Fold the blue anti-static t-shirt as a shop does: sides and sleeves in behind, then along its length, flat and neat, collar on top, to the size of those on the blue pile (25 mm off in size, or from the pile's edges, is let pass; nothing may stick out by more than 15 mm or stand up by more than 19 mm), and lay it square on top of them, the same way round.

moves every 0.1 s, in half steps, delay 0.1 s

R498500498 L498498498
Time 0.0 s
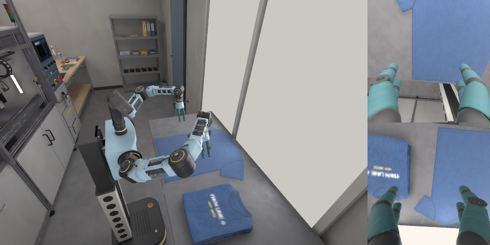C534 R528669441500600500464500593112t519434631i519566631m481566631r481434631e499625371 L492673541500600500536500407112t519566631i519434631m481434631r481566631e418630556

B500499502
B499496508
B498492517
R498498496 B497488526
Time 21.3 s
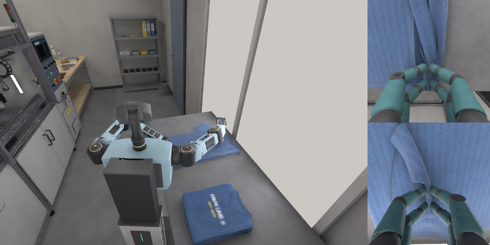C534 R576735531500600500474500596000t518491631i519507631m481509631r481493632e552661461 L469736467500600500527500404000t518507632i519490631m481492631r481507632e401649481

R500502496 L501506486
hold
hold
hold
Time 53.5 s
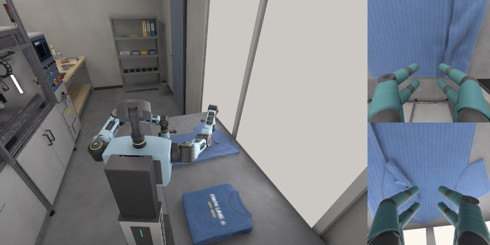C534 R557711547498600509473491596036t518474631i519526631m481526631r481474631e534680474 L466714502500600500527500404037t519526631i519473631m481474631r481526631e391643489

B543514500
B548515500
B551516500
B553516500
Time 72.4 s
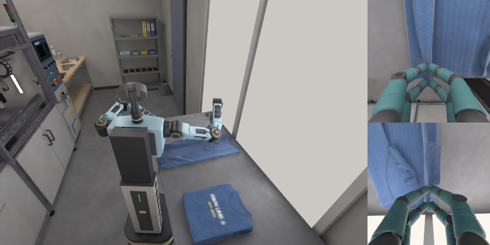C534 R569703552500600501473499596000t518494632i519510632m481506633r481491632e552676483 L451728515500600500527500404000t519505632i519490632m481492632r481507632e384645540

R508518464508500502500e507498446 L500504490504500502500
R508522462510500504500e501510446 L500504490504500502500
R508526460510500504500e495522446 L500506492504500502500
R510528455512500503500e489532446 L500506492504500500500
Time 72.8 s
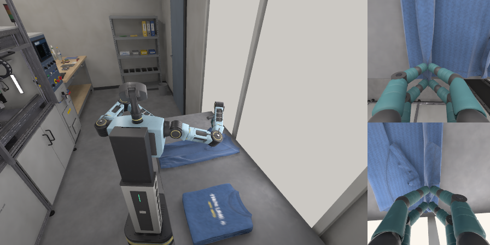C534 R570706546498600507473493596000t518495632i519510632m481506633r481491632e553677474 L451729513499600502527502404000t519505632i519490632m481492632r481507632e385645539

R512532453512500503500e485534445 L500508490504500500500
R512534451512500503500e483534443 L500508490506500502500
R512534449512500503500e477538447 L500508490
R512536449512500503500 L502508490506500502500
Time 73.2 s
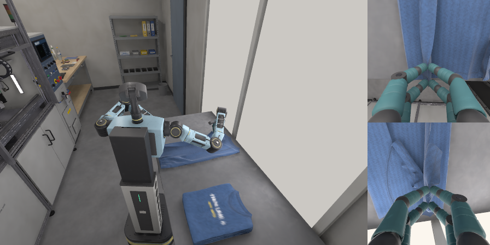C534 R572712539496599515473485595000t518495632i519510632m481506633r481491632e551683464 L451730512499600505527505404000t519505632i519490632m481492632r481507631e388645539

R512538451512502503500 L500508490
R512540451512502503500 L500510492506500502500
R512538453512500501500 L500510492
R512538453512500501500 L500510492506500502500
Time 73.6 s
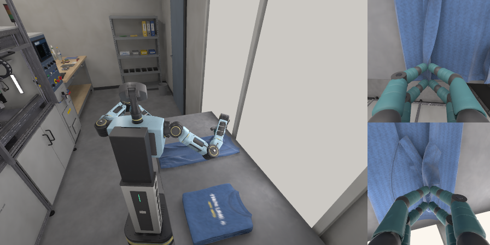C534 R575719531493597523474476594000t518495632i519510632m481506633r481491632e545691455 L452732511498600508526508404000t519505632i519490632m481492632r481507631e390646538

R510538455510500502500 L500510492
R508538460510500504500 L500510492504500500500
R508538462510500504500 L500510494504500500500
R508536466510500504500 L500508496504500500500
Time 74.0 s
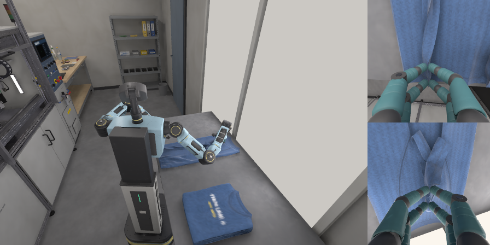C534 R577726524492595530474469592000t518495632i519510632m481507633r481491632e539697449 L452734510497599510526511404000t519505632i519490632m481492632r481507631e393646537

R506532468508500502500 L500508496504500502500
R507528472508500502500 L498506496504500502500
R505524476 L498506496
R503514484504502500500 L498504496502500500500
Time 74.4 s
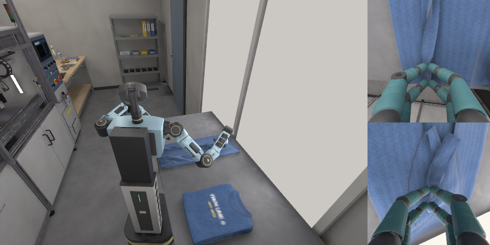C534 R578732518490593535475464590000t518495632i519510632m481507633r481491632e534700445 L452735510496599513526513404000t519505632i519490632m481492632r481507631e395646537

hold
hold
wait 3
R498500500
hold
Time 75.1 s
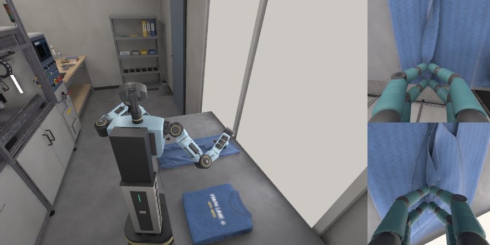C534 R579733517491593536475463590000t518495632i519510632m481507633r481491632e533701444 L452736509496599513526514404000t519505632i519490632m481492632r481507631e395646536

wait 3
Rt500530480i500458468m500458465r500541468 Lt500471480m500542466r500461468
R498498500t500520487i500469479m500469477r500530479 Lt500481487i500532478m500531477r500471479
Rt500498496i500493494m500495493r500506494 L500500496t500502497i500507494m500506494r500496495
R498500500t500482499i500513499m500516498r500486499 L500500494t500517499i500487498m500486498r500516499
Rt500480500i500517500m500519499r500482500 L500500492t500520500i500483499m500482499r500519500
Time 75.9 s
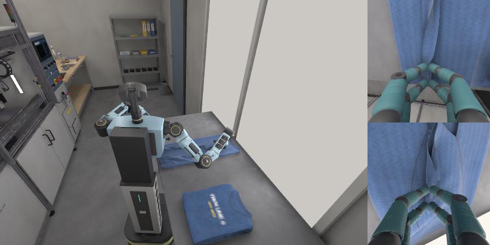C534 R579734518491593536475463590000t518493631i519509631m481507632r481491631e533701444 L452736509496599513526514404000t519507631i519491631m481491632r481507631e395647536

R498500500t500483501i500518501m500520500r500481501 L500500492t500518501i500481501m500481500r500520501
R498500500t500494500i500509500m500509500r500491500 Lt500507501i500491501m500491501r500509501
Ri500502500m500502500r500498500 L500500494t500501500r500502500
Ri500499500r500502500 Lt500498500i500501500m500501500
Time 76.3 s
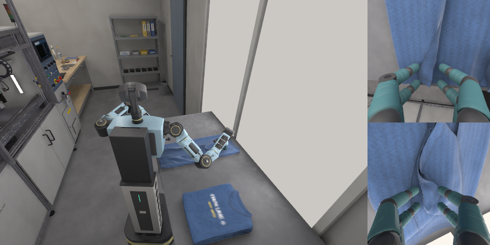C534 R579734518491593536476463590035t518474631i519525631m481526631r481474631e533701444 L453736508496599513526514404036t519527631i519474631m481474631r481526631e396647536

Rt500505499i500491498m500492498r500509498 L500500494i500501500m500501500r500499500
R500494490498500500500t500510498i500485496m500485496r500516496 L500496494498500498500
R503488482496500498500t500511497i500484495m500483495r500517495 L500490494496500498500
R505482476492500498500t500496501i500507502m500506502r500493502 L500484494492500498500
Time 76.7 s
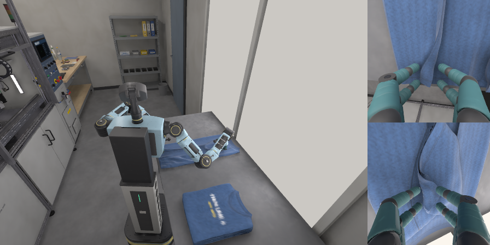C534 R579734518491593536476463590023t518479630i519518629m481519629r481482629e533701444 L453736508496599513526513404034t519525631i519475631m481475631r481525631e396647536

R505476474490498496500 L500482494490500496500
R503472476488500497500 L498478494
R499468482486500497500 L498474498492500498500
R495464486486500497500r500498500e524468491 L500470498
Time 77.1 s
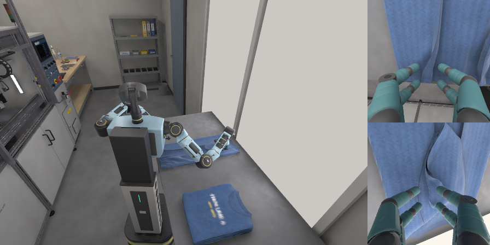C534 R580730513492595531475468591031t518476631i519523631m481523631r481477631e534699443 L453733507498600508527508404034t519525631i519475631m481475631r481525631e394646537

R491460486484500495500e527458487 L500468502494500498500
R487458487484500495500e527458487 L502464504
R483456487482500495500e526458491 L502462506496500498500
R481454487484500497500e526456491 L504460510
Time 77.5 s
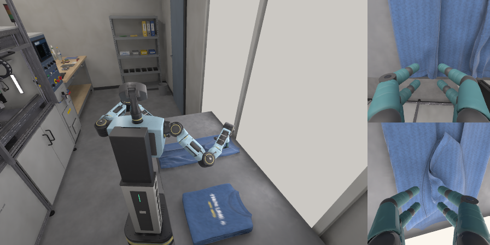C534 R579724511495598521474478594034t518475631i519525631m481525631r481475631e538693440 L454727507499600505526505404034t519525631i519475631m481475631r481525631e391645538

R479452487484500497500e524460495 L507460512496500500500
R477454489484498497500 L507458514
R475454489484500497500 L507458516496500498500
R475456489486500497500 L507460518
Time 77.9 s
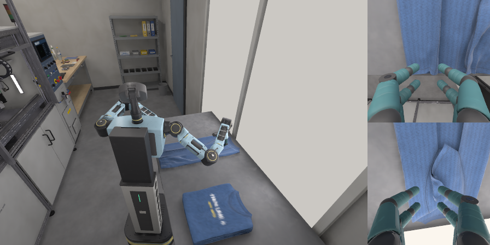C534 R576716509497599512474488596034t518475631i519525631m481525631r481475631e542686439 L455720509499600502526503404034t519525631i519475631m481475631r481525631e389643538

R475458489486500497500 L507462518
R477462489488500497500 L505466516498500500500
R480468491490500498500e512482505 L505470514
R486478495494500498500 L502480510
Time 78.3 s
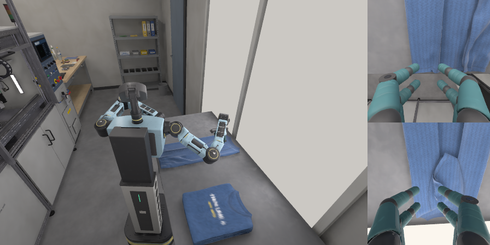C534 R572709507500600503474497596034t518475631i519525631m481525631r481475631e544684441 L456714512500600501526501404034t519525631i519475631m481475631r481525631e386641538

hold
R496496498
hold
hold
B499501498
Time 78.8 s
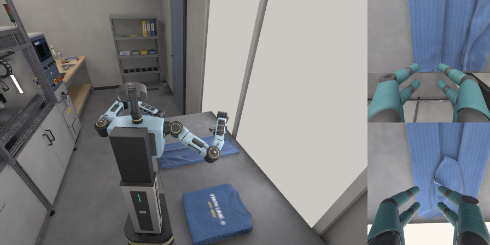C534 R571707507500600500473500596034t518475631i519525631m481525631r481475631e545682441 L457711514500600500527500404034t519525631i519475631m481475631r481525631e386640538

B498503493
B495507485
R496496496500500500500 B492511477
R496496494 B490515469
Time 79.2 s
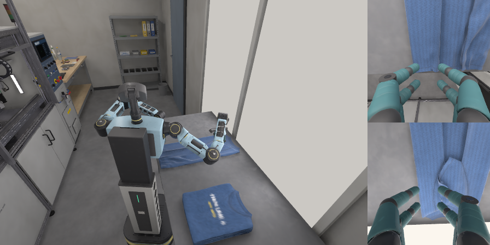C534 R570707501500600500477500597034t518475631i519525631m481525631r481475631e543682437 L457711512500600500523500403034t519525631i519475631m481475631r481525631e386640538

B488518462
B485521455
B483524449
B482528443
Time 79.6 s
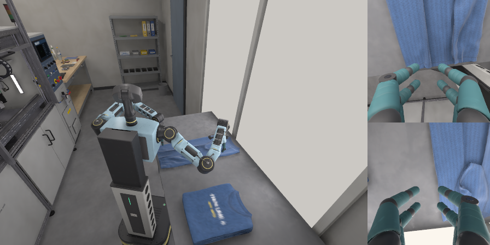C534 R566707478500600500489500599034t518475631i519525631m481525631r481475631e533682419 L455711502500600500511500401034t519525631i519475631m481475631r481525631e388640537

B481531437
B479533432
B477535427
B477537424
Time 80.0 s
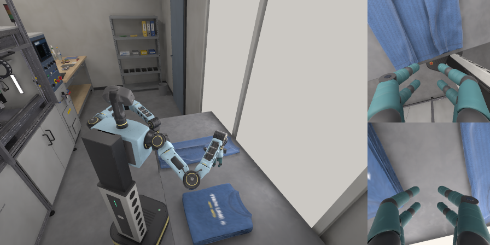C534 R554706443500600500508500600034t518475631i519525631m481525631r481475631e511682393 L450711489500600500492500400034t519525631i519475631m481475631r481525631e391640536

B476538421
B475539419
B475540418
B475540418
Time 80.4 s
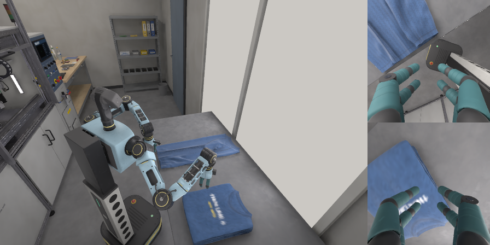C534 R530707403500600500532500595034t518475631i519525631m481525631r481475631e477682366 L440711473500600500468500405034t519525631i519475631m481475631r481525631e394640533

B475540418
B475540418
B476539420
B477537423
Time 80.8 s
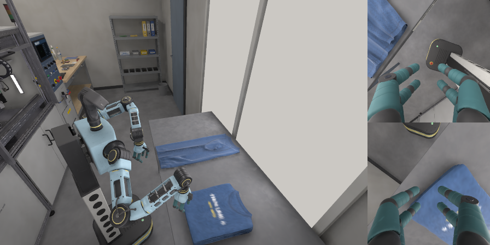C534 R496707370500600500555500584034t518475631i519525631m481525631r481475631e435682348 L426711460500600500445500416034t519525631i519475631m481475631r481525631e397640530

B477535426
B478534430
B480532435
B482529440
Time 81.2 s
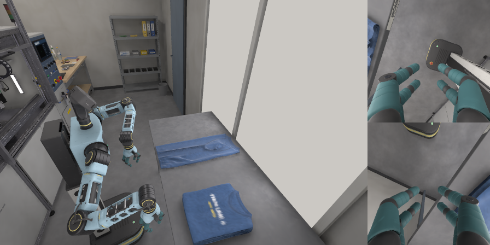C534 R460707349500600500572500570034t518475631i519525631m481525631r481475631e395682340 L412711452500600501428500430034t519525631i519475631m481475631r481525631e399640526

B483525446
B485522452
R500500500 B487519459
B489516466
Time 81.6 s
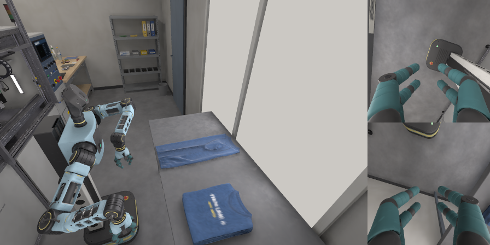C534 R432706339500600500582500557034t518475631i519525631m481525631r481475631e365682340 L401711448500600500418500443034t519525631i519475631m481475631r481525631e400640523

B491513474
B494509482
B496505490
hold
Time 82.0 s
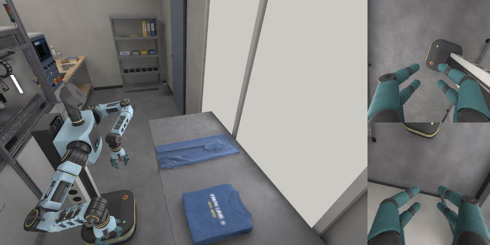C534 R419706336500600500586500551034t518475631i519525631m481525631r481475631e350682343 L395711448500600500414500449034t519525631i519475631m481475631r481525631e400640522

hold
hold
hold
hold
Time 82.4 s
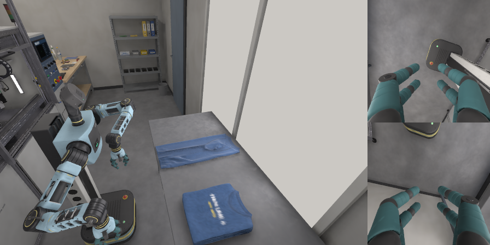C534 R419707336500600500586500551034t518475631i519525631m481525631r481475631e348682343 L395711447500600500414500449034t519525631i519475631m481475631r481525631e400640522

hold
hold
L507500520500502500500t500502500i500498500m500498500r500502500
L518500539500504500500
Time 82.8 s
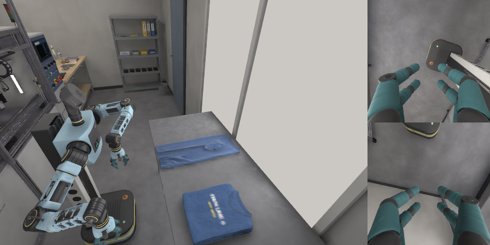C534 R418707336500600500586500551034t518475631i519525631m481525631r481475631e348682343 L395711448500600500414500449034t519525631i519475631m481475631r481525631e400640522

L527500559500504500500
L534500570500506500500
L538500578500506500500
L544502582500508500500
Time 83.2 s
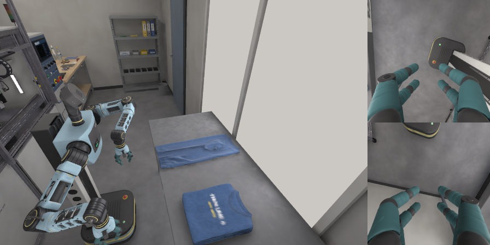C534 R418706336500600500586500551034t518475631i519525631m481525631r481475631e348682343 L401711457500600500413500451038t519527631i519473631m481473631r481527631e399640531

L548502586500508500500
L552502590502508500500
L555504593502508500500
L559506595502510500500
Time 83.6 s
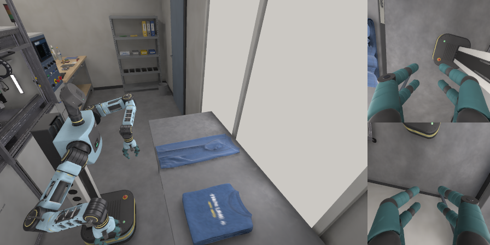C534 R418707336500600500586500551034t518475631i519525631m481525631r481475631e348682343 L410712472500600500410500456038t519527631i519473631m481473631r481527631e395641545

L561506595500510500500
L563506593500510498500
L565508591500510498500
L566510589502510498500
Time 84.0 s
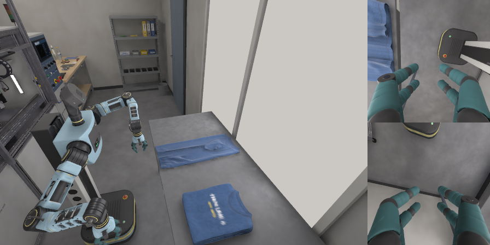C534 R418706336500600500586500551034t518475631i519525631m481525631r481475631e348682343 L421713489500600499408500461038t519527631i519473631m481473631r481527631e389643556

L566514585502508500500e483508525
L564520581502508500500
L562526575502508498500
L559532569500508498500
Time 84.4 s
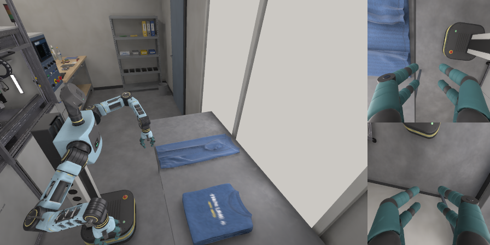C534 R418707336500600500586500551034t518475631i519525631m481525631r481475631e348682343 L432716503499600500406499466038t519527631i519473631m481473631r481527631e386646562

L557534563500506498500
L553534557500506498500
L547532550502506498500
L538528540
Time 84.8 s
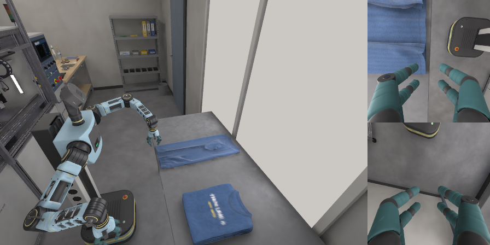C534 R418706336500600500586500551034t518475631i519525631m481525631r481475631e348682343 L443722514499600499404499470038t519527631i519473631m481473631r481527631e386649563

L525518525
hold
hold
hold
